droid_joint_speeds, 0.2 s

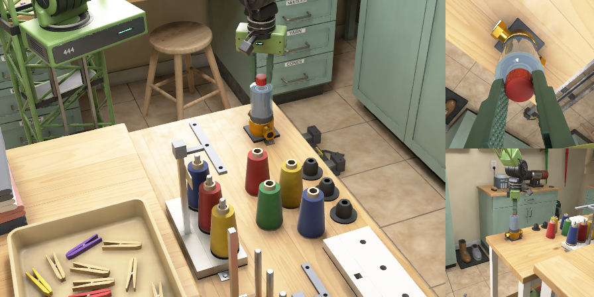R joints -8 39 96 0 46 60, 880 110 151, 0 0 -100, -79 -61 0, 27. Torso joints 611. Base. Camera 1866 -764 930, -64 49 -60, 63 78 -4

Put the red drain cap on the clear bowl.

[0.00, 0.00, 0.00, 0.01, 0.00, 1.55, 0.99, 0.000, 0.000, 0.000, 0.00]
